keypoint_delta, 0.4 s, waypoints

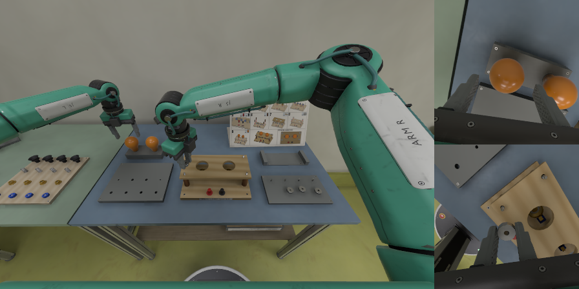R -111 390 335, 1 100 0, 46 0 89, 24. L -416 423 530, 0 100 0, 99 0 17, 79. Base. Head 0 42. Camera 553, 0 67 74, 100 0 0

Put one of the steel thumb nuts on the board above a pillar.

R486518502508501514490501485 L501500500499501501499501501 B500500500 E499500
